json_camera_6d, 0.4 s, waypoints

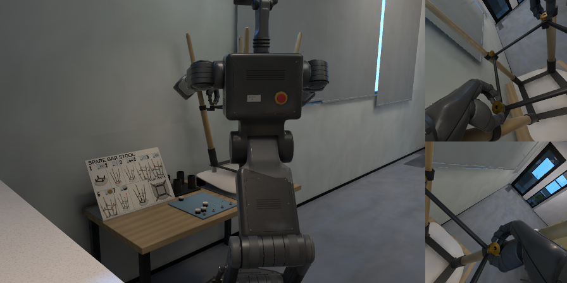R 345 -226 2107, 4 98 20, 62 -18 76, 24, tips 14 29 125, 24 69 125, 6 68 125, -10 43 56, -22 42 51. L 1 -226 2117, -3 98 21, -54 16 -83, 25, tips 16 -28 124, 24 -67 125, 6 -69 125, -10 -43 56, -22 -42 51. Base. Camera 1266, 0 -98 -21
{"right": {"position": [0.345, -0.226, 2.107], "rotation": [-0.782, -0.096, 0.616, 0.622, -0.183, 0.761], "gripper": 0.024, "thumb": [0.014, 0.029, 0.125], "index": [0.024, 0.069, 0.125], "middle": [0.006, 0.068, 0.125], "ring": [-0.010, 0.043, 0.056], "little": [-0.022, 0.042, 0.051]}, "left": {"position": [0.001, -0.226, 2.117], "rotation": [0.842, 0.134, -0.522, -0.538, 0.158, -0.828], "gripper": 0.025, "thumb": [0.016, -0.028, 0.124], "index": [0.024, -0.067, 0.125], "middle": [0.006, -0.069, 0.125], "ring": [-0.010, -0.043, 0.056], "little": [-0.022, -0.042, 0.051]}, "base": [0.000, 0.000, 0.000]}

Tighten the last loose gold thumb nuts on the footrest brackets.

{"right": {"position": [0.345, -0.226, 2.106], "rotation": [-0.996, 0.055, -0.073, -0.083, -0.198, 0.977], "gripper": 0.029, "thumb": [0.014, 0.028, 0.124], "index": [0.024, 0.071, 0.125], "middle": [0.006, 0.071, 0.125], "ring": [-0.010, 0.043, 0.056], "little": [-0.021, 0.041, 0.052]}, "left": {"position": [0.001, -0.226, 2.117], "rotation": [0.982, -0.010, 0.190, 0.188, 0.204, -0.961], "gripper": 0.027, "thumb": [0.015, -0.027, 0.124], "index": [0.024, -0.069, 0.125], "middle": [0.006, -0.069, 0.125], "ring": [-0.010, -0.043, 0.056], "little": [-0.021, -0.041, 0.052]}, "base": [0.000, 0.000, 0.000]}
